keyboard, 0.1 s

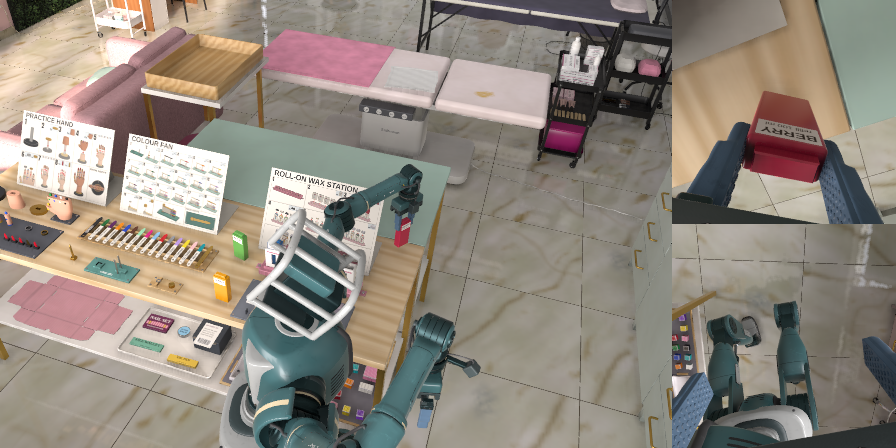R 218 1076 748, 0 100 0, -6 0 -100, 110. L 288 1332 1644, 0 100 1, 78 0 62, 49. Base. Camera 1466, 2 63 77, 100 -4 0

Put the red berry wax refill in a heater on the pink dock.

L> d3 r22 s14 e3 x8
